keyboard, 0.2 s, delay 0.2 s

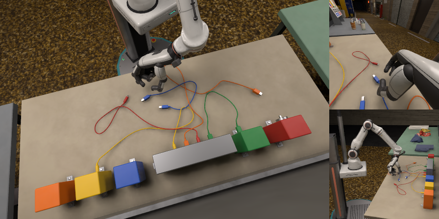R -100 640 322, -20 87 -45, -92 -1 40, 14, tips 24 41 155, 24 92 157, 9 62 105, -14 57 94, -30 55 85. Base. Camera 1510, -4 94 33, 100 4 0

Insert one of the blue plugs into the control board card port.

> x14 thumb 8 17 4 index 3 -2 3
